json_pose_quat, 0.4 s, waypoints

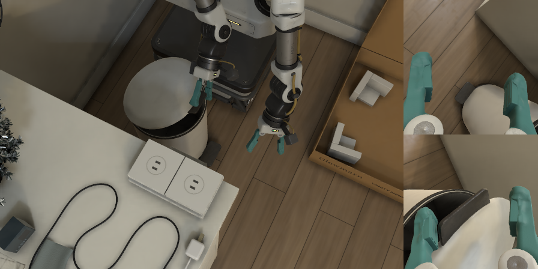R 404 116 462, 74 14 -66, 68 -12 73, 72. L 445 332 434, 56 7 -82, 44 -87 22, 72. Camera 849 380 1546, -30 -18 -93, -46 89 -2
{"right": {"position": [0.404, 0.116, 0.462], "rotation": [0.220, 0.663, 0.626, 0.346], "gripper": 0.072}, "left": {"position": [0.445, 0.332, 0.434], "rotation": [0.040, 0.922, 0.251, 0.293], "gripper": 0.072}}

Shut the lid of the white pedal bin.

{"right": {"position": [0.402, 0.139, 0.403], "rotation": [0.249, 0.558, 0.704, 0.362]}}
